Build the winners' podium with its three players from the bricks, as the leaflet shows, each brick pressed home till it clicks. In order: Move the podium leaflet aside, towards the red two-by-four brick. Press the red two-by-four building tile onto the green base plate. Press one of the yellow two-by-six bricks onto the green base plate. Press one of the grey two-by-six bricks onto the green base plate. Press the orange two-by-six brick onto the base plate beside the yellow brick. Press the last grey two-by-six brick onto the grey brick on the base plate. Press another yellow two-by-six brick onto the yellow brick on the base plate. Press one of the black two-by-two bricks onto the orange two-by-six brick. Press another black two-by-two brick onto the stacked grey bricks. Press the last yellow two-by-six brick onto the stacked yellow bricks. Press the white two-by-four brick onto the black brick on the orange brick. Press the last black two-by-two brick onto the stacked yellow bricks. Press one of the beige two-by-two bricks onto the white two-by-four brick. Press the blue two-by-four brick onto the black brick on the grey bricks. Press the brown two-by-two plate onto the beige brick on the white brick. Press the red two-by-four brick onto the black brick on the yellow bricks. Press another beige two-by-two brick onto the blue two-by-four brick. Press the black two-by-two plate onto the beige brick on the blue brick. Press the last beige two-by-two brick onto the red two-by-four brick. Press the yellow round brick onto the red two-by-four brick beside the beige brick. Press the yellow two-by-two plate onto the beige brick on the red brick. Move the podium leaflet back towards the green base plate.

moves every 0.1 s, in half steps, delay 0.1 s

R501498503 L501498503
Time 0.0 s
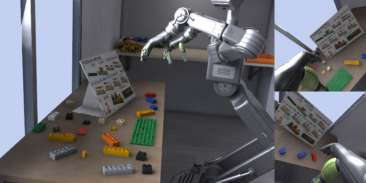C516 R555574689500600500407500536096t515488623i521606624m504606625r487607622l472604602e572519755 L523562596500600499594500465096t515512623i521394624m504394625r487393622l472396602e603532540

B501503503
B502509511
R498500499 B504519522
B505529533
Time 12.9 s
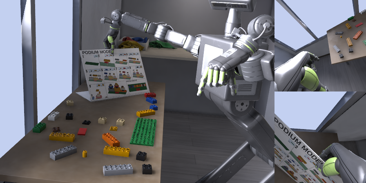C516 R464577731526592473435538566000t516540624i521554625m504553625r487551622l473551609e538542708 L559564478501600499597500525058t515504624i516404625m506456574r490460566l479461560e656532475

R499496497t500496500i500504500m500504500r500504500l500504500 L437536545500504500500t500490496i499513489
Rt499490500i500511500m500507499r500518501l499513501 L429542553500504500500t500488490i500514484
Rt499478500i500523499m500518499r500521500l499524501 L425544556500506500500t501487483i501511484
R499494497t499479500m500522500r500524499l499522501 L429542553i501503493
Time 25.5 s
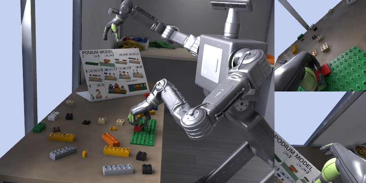C516 R463558731500600500430500571096t515487623i524606624m506606625r490540567l479539560e549544714 L507637578500600500599500489002t517467607i519445608m506456574r490459566l479461559e555598502

L504516499t500496500i500504499
L507524498t500496500
L511530497t500497500
L509534497t501497501
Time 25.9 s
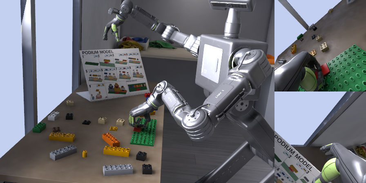C516 R463558731500600500430500571096t515487623i524606624m506606625r490540567l479539560e549544714 L507639578499600501599501489000t517462605i519449606m506456574r490459566l479461559e556599502

L509532497
hold
Lt501498502
hold
R495498494t500506502i500495501m501494500 L508526496t500506502i498490503
R485498482t500512502i500488501m501488500 L503506497t500508502i498488503e493494502
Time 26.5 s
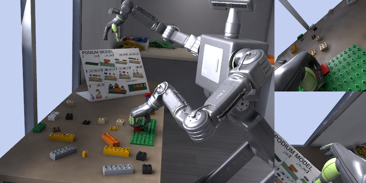C516 R464558731500600500430500571096t515488623i524606624m506606625r490540567l479539560e548544714 L507639578498600502599502489000t517460604i520449605m506456574r490459566l479461559e556600501

R470498469t500512501i500487501m500488500 L500482494t501509503i498486504e485484500
R459498458t500511500i500489500m500488500 L500468481498506499500t501508503i498488504
R458498455t500509500i500489500m500488500e467478479 L507464464500512500500t500508501i499491501
R470498463t500511500i500489500m500488500 L518472437500520500500t498513500i498488499
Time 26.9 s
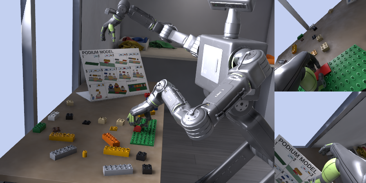C516 R456559725500600500430500571073t515502625i524590626m506591625r490540567l479539560e542541710 L507635576500600500599500486009t518469607i517434609m506456574r490459566l479461559e556596497

R483494476t500511500i500489500m500488500 L525476416500528500500t498510500i499491499
R494496486t500510500i500496500m500495500 L528480404500532500500t499507500
Rt500503500i500496500m500496500 L527482402500532500500i500499500e575442402
Rt500502500 L526482399500532500500e581434410
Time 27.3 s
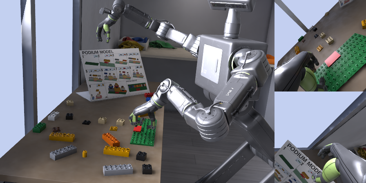C516 R452558720500600500430500571049t515514625i524579626m506579625r490540567l479539560e540539709 L512631558500600500594500467026t516481607i516424608m506456574r490459566l479461559e569586477

Rm500498500 L525482401502532501500e586434422
Rt500510499i500495499m500494499r500500498l500500498 L524486413502528501500
Rt500503499i500498499m500498499r500500499l501500500 L519488428500522500500
Rt500500499i500501500m500501500l500500501 L515492448500516500500
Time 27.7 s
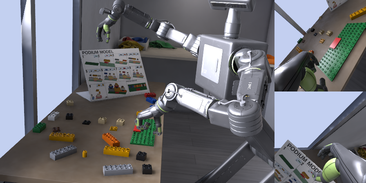C516 R452558720500600500430500571041t515519624i524575625m506574625r490540566l479539559e540539709 L517627538500600500585501447026t516481607i516424608m506456574r490459566l479461559e585574463

Rt500496500r500500501l500500501 L511494466500512500500
L505496483
hold
R503498499
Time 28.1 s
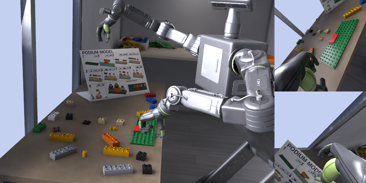C516 R452558721500600500430500571045t515517624i524577625m506577625r490540566l479539560e540539709 L519626532500600500581500441026t516481607i516424608m506456574r490459566l479461559e589571462

L503500499
hold
R503496499
hold
L503500499
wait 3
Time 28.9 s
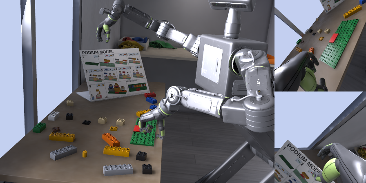C516 R452559721500600500430500571045t515516624i524577625m506577625r490540566l479539560e540539709 L519627532500600500581500441026t516481607i516424608m506456574r490459566l479461559e589572462

B500502497
B498507489
B497514477
B496522464
B495529452
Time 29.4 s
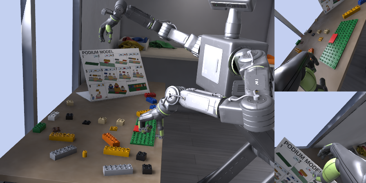C516 R460559724500600500433500575045t515516624i524577625m506577625r490540566l479539560e550539708 L518627533500600500578500437026t516481607i516424608m506456574r490459566l479461559e584571458

B493535443
B493540435
B493544429
B492547425
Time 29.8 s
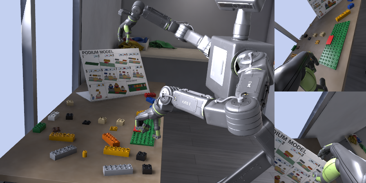C516 R492558733500600500448500585045t515516624i524577625m506577625r490540566l479539560e579539700 L515627534500600500566500425026t516481607i516424608m506456574r490459566l479461559e566571448

B492548423
B493548423
B493546425
B493544429
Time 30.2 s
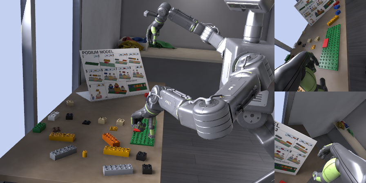C516 R535558735500600500468500595045t515516624i524577625m506577625r490540566l479539560e612539684 L512627536500600500547500412026t516481607i516424608m506456574r490459566l479461559e541572442

B493540435
B494535443
B495528453
B496521465
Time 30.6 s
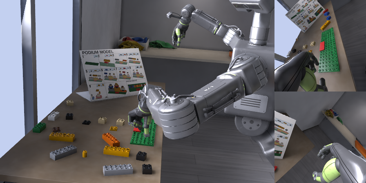C516 R569558730500600500487500599045t515516624i524577625m506577625r490540566l479539560e634539667 L510627539500600500530500404026t516481607i516424608m506456574r490459566l479461559e522572441

B497514477
B498507489
hold
hold
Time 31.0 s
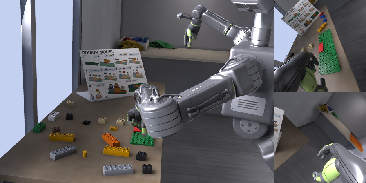C516 R579558727500600500493500600045t515516624i524577625m506577625r490540566l479539560e639539662 L509627540500600500524500403026t516481607i516424608m506456574r490459566l479461559e518572441

hold
hold
hold
hold
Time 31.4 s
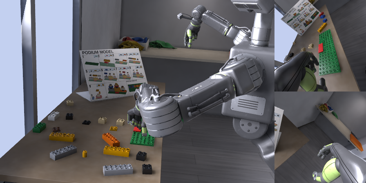C516 R579559728500600500492500600045t515516624i524577625m506577625r490540566l479539560e639539662 L509627541500600500524500403026t516481607i516424608m506456574r490459566l479461559e518572441

Lt500501502i500498504m500501503
Lt501507511i501490513m499498518
Lt503518516i503479516m498482538
Lt499526513i503474511m499449546
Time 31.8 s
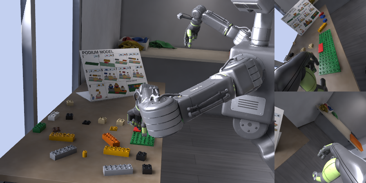C516 R579559728500600500492500600045t515516624i524577625m506577625r490540566l479539560e639539662 L509627540500600500524500403034t517486614i516417618m506457585r490459566l479461559e518572441

Lt498523506i505485505m501446533
Lt498512501i505495501m502462512
Lt499505499i504498499m502479500
hold
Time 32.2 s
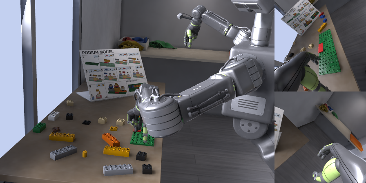C516 R579559728500600500492500600045t515516624i524577625m506577625r490540566l479539560e639539662 L509627540500600500524500403096t516511624i522397625m506402626r490459566l479461559e518572441

Li501497499
Lm500498500
hold
hold
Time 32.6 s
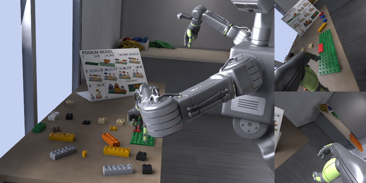C516 R579559728500600500492500600045t515516624i524577625m506577625r490540566l479539560e639539662 L509627540500600500524500403096t516512623i524396625m507394625r490459566l479461559e518572441

R490508480500498500500 L494494479t499492501i500504500m500505500
R477520461500494500500 L487490456t499483501i500512500m500512500
R466534441500490500500 L478490430i500511500m500512500
R458542428500490500500 L473492414t500487500i500507499m500512500
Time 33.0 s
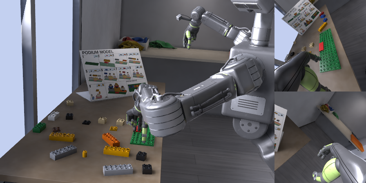C516 R576562723500600500490500599045t515516624i524577625m506577625r490540566l479539560e641541662 L507626535500600500524500403082t515500624i523405627m507402625r490459566l479461559e522568434

R452548422500488500500 L469492406t500486500i500509499m500512500
R450548419500488500500 L468492404t500492500i500512500m500512500
R450550419500488500500 L468492404t500493500i500512500m500512500
R450550421499488502500 L468492404i501500500m500501500
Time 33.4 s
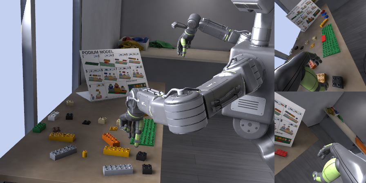C516 R565573706500600501481499598045t515516624i524577625m506577625r490540566l479539560e641544662 L500624514500600500524500403055t515487624i523417625m507416625r490459566l479461559e534559421

R448550420497486501500e482500503 L466494401t501490499i500501500m500502499r500500498l500500499
R448550420498486499500e478498503 L468494404t500499500i500502500m500502500r500501500l500500501
R450550421500488500500e472496504 L472498416t501493499i499508499m500507499r500500498l500500499
R450552421498488499500 L478502432t500500501i500501500m500501500r500500501l500500501
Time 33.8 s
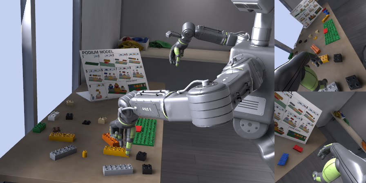C516 R554584689500600501472499596045t515516624i524577625m506577625r490540566l479539560e636544663 L494623494500600500524500403045t515481624i524420625m507421625r490460566l479461559e544552415

R450550421497488501500 L484506453t500492499i500503499m500503499r500500499l500500499
R452552422499488502500 L490510472t499504501i500500501m500500501r500500501l500500501
R452552422500488500500
R450552421498488499500 L501502498499500502500
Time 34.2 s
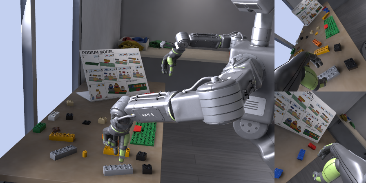C516 R543595672500600501464499593045t515516624i524577625m506577625r490540566l479539560e626545664 L491625485501600500524500403040t515479624i523423625m507423625r490460565l478461559e545550414

R450550421500486500500e436506496 Lt500503500l501500500
R450550421499486502500e433506493
R450548421499488502500e428510488 Le498500499
R452550422498488499500e427516485 L500498500
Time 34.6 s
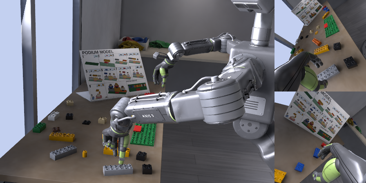C516 R532606655500600500455499589045t515516624i524577625m506577625r490540566l479539560e611547662 L491625485500600500524500403045t515483625i523423626m507423625r490460566l479461560e545550414

R452552422498488499500e424524480
R453548424499488502500e426524476
R459548432499490502500e435520475
R467544445500492500500
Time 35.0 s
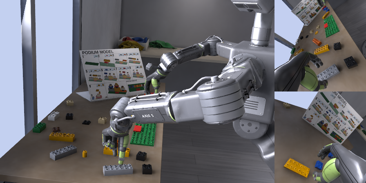C516 R521617639500600500447500585045t515516624i524577625m506577625r490540566l479539560e595552657 L490625485500600500524500403045t515483624i523423626m507423625r490460566l479461559e546550414

R477534466500494500500
R491526482
R498512493499498502500
hold
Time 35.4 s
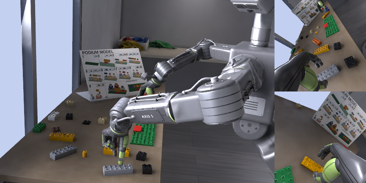C516 R516624632500600500444500583045t515516624i524577625m506577625r490540566l479539560e590555654 L490625485500600500524500403045t515483624i523423626m507423625r490460566l479461559e546550414

R502498501
hold
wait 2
R503498503 L503496503
R505498506 L505496506
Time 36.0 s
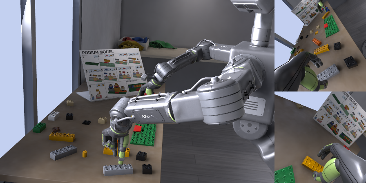C516 R516625632500600500444500583045t515516624i524577625m506577625r490540566l479539560e590555654 L490625485500600500524500403045t515483624i523423626m507423625r490460566l479461559e546550414

hold
hold
hold
R503514503500502500500t500502500i500499500m500499500
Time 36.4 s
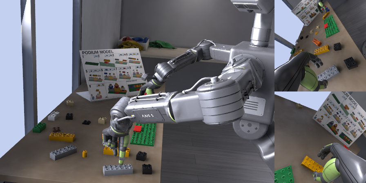C516 R516625632500600500444500583045t515516624i524577625m506577625r490540566l479539560e590555655 L491625485500600500524500403045t515483624i523423626m507423625r490460566l479461559e545551414

R505530504t500507500i500497500m500497500r500500499l500500499
R505534504t500503500i500499500m500499500l501500500
R504530501t500500501i500499500r499500500
R502520501t500497500r500500501l500500501
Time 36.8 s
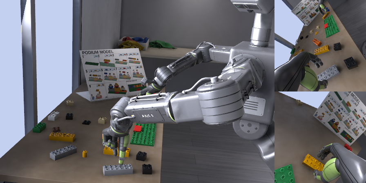C516 R517631633500600500445500583040t515520624i524575625m506575625r490540566l479539559e590559654 L491625485500600500524500403045t515483624i523423626m507423625r490460566l479461559e545551414

R502510501t500504500i500495500m500495500
R502504501
Ri500495500m500495500
Rt500504500i500495500m500495500
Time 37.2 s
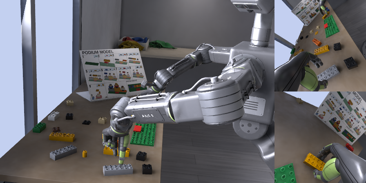C516 R517633633500600500445500583032t515523624i524571625m506570625r490540566l478539560e590560654 L491625485500600500524500403045t515483624i523423626m507423625r490460566l479461559e545551414

Rt500504500i500495500m500495500
Rt500501500i500494500m500495500
Rt500504499i500498499m500499499r500500499l500500499
Rt501512497i499496498m500496498r500500497l501500498
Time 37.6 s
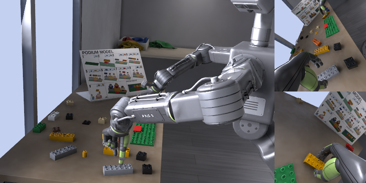C516 R517633633500600500445500583029t515523625i524567626m506567626r490540566l478539560e590560654 L491625485500600500524500403045t515483624i523423626m507423625r490460566l479461559e545551414

Rt502520495i499494498m500494497l501500497
Rt502519495i499492498m499492497r500500497
Ri499490498m499491497r500500497l501500497
Rr500500497
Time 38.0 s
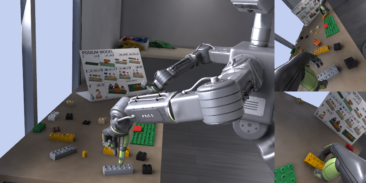C516 R517633633500600500445500583027t515526624i524568625m506568625r490540563l479539557e590560654 L491625485500600500524500403045t515483624i523423626m507423625r490460566l479461559e545551414

Rr500500497l501500498
Rt501518495r500500497l500500498
hold
Rr500501497l500500498
R503496499
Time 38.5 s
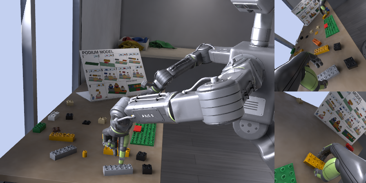C516 R517633633500600500445500583026t515526624i524567625m506567625r491540559l479539553e590560654 L491625485500600500524500403045t515483624i523423626m507423625r490460566l479461559e545551414

R503478490500496500500
R502462475500488500500r499501499l500501499e499478502
R504464442500474500500e490476497
R504478409500458500500e483486493
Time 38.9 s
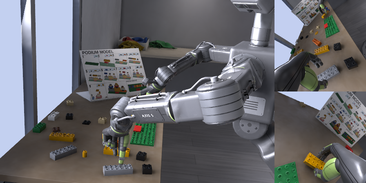C516 R517628627500600500437500577026t515526624i524567625m506567625r490541557l479540552e589556654 L491625485500600500524500403045t515483624i523423626m507423625r490460566l479461559e545550414

R505488392500450500500r500501499l500501499e475496486
R504494388498448499500e470498482
R505496386497448501500e467500479
R506496389499448502500e462502473
